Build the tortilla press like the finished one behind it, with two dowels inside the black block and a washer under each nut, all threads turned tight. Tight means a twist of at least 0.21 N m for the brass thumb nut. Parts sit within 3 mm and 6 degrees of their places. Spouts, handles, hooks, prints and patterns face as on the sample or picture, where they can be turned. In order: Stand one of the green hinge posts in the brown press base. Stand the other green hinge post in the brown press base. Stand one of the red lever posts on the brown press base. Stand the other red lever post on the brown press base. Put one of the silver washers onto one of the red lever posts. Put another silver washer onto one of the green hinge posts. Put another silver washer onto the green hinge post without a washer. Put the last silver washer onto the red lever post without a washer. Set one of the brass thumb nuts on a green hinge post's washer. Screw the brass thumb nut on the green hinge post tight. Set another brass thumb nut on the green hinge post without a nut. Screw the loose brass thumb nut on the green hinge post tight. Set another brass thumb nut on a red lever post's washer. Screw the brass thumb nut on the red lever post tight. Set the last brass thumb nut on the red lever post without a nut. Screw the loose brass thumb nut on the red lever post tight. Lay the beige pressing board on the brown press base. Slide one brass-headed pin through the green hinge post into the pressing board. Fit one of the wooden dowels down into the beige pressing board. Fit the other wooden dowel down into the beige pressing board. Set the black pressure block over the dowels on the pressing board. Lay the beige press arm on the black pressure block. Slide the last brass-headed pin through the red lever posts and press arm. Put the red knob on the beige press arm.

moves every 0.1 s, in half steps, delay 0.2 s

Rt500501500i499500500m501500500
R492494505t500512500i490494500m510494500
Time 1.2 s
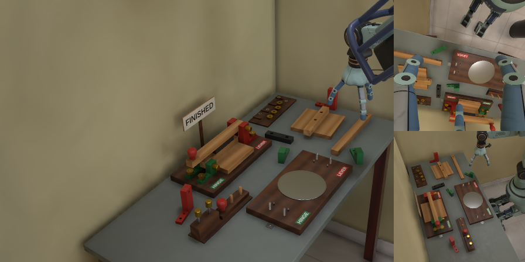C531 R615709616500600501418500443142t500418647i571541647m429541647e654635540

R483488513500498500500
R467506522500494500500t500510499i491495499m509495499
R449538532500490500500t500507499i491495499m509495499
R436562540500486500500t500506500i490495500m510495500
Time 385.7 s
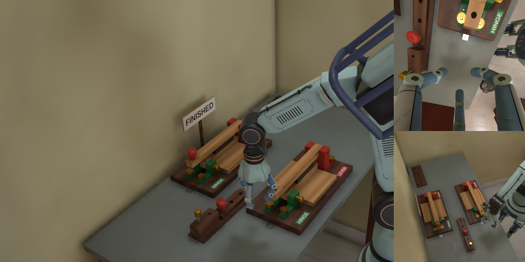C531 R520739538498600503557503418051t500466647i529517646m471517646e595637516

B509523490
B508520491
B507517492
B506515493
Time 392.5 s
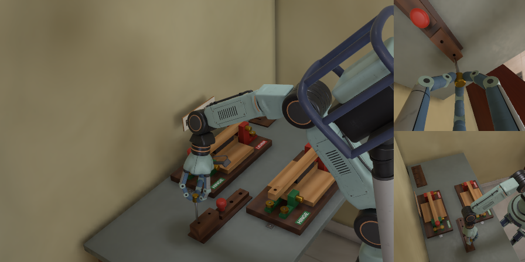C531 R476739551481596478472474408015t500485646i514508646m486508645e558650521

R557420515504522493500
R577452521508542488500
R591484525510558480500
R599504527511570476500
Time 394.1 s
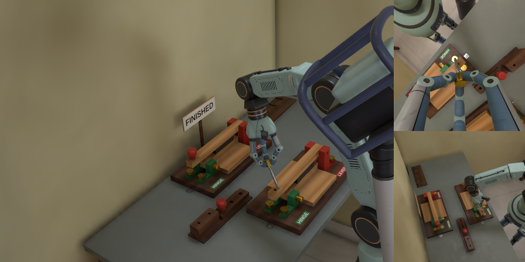C531 R539728570513594468421529554015t500485645i514508646m487508645e575643522

R567512521473578497500
R567512521474576500500
R570514521475576503500
R571514519474578507500
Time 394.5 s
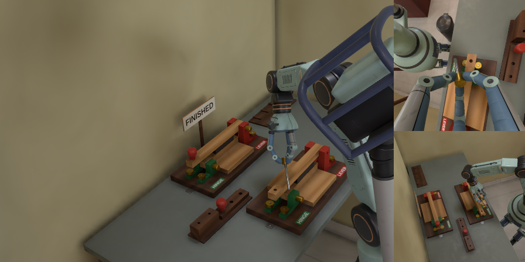C531 R553730575491585447464546581015t500485645i514508646m487508645e580645531

R572512517476574511500
R572512517479576515500
R575514517479578518500
R575514517483576520500
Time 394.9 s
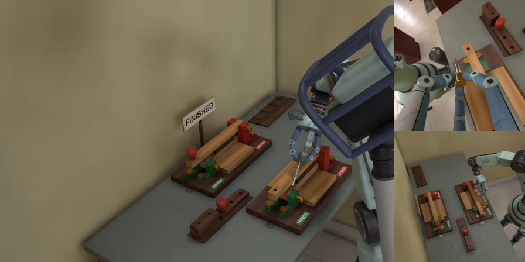C531 R568733579453572448509562578015t500485645i514508646m487508645e590645538

R576516515486576522500
R577516516489578524500
R582516517493578526500
R586516517497576527500
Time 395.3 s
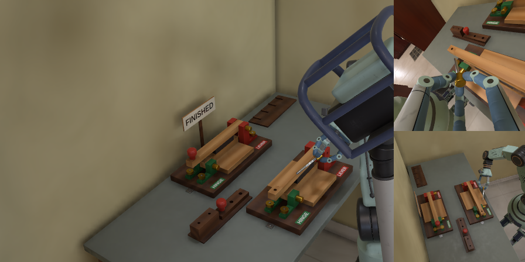C531 R583736584420556479538575554015t500485645i514508646m487508645e603645540

R592518519502576527500
R595522522504574527500
R588530525506564520500
R574540526506552516500
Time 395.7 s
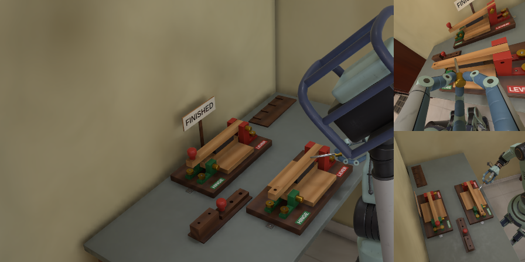C531 R603739590412537529545585528015t500485645i514508646m487508645e620647540

R542550524505534510500
R512556522504518505500
R495552516502508501500
R489540510
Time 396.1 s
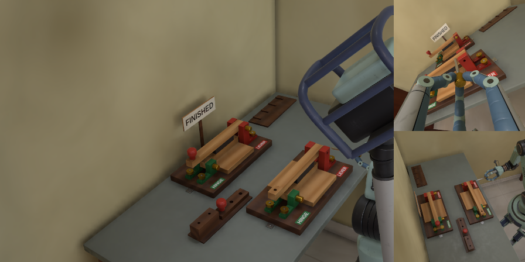C531 R616748596423525559542589516015t500485645i514508646m487508645e633655546

R492522505
R496508502
hold
hold
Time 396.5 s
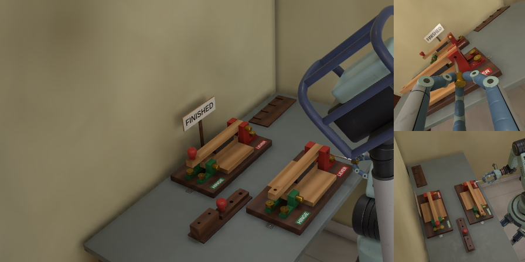C531 R615756598425525561542589516015t500485645i514508646m487508645e635659550

R500500500
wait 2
R497500501501502503500
R496502502501504506500t501523486i468481474m528484479
R496502502501502506500
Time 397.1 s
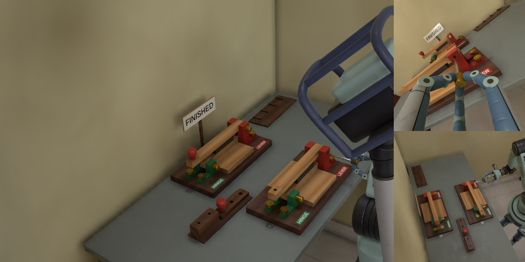C531 R615756598425525561542589516015t500485645i514508646m487508645e635659551

R495500504
R494500506
R490500508
R489498510
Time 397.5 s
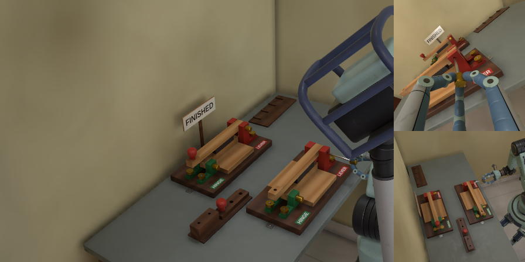C531 R614756599425522562540590516015t500485645i514508646m487508645e635660552

R490498508
R495500504
hold
R500500500
